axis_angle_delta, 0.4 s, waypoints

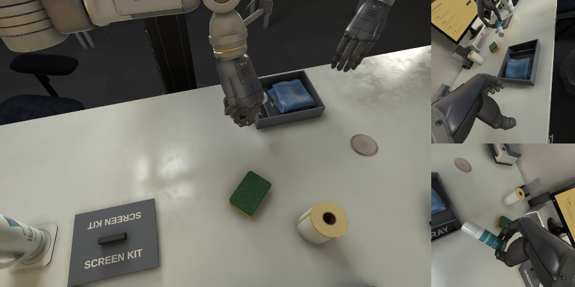R 523 -36 883, -17 -20 -96, 96 17 -21, 22, tips 15 28 124, 24 65 125, 6 65 125, -10 42 56, -22 42 51. L 470 346 838, 0 0 -100, -45 89 0, 75, tips 15 -2 125, 21 -92 125, 4 -92 125, -13 -92 121, -27 -92 108. Camera 799 -208 1296, -47 20 -86, 46 89 -5

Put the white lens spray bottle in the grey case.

right position: -1.8 5.5 -1.2; rotation: -0.09 0.10 0.99 27.9; gripper: 0.8; thumb: 0.2 2.3 -0.8; index: -0.2 -1.1 -0.4; middle: 0.0 -1.1 -0.5; ring: 0.0 0.0 0.0; little: 0.0 0.0 0.0
left position: 0.0 0.0 0.0; gripper: 7.5; thumb: 0.0 0.0 0.0; index: 0.0 0.0 0.0; middle: 0.0 0.0 0.0; ring: 0.0 0.0 0.0; little: 0.0 -0.2 0.0
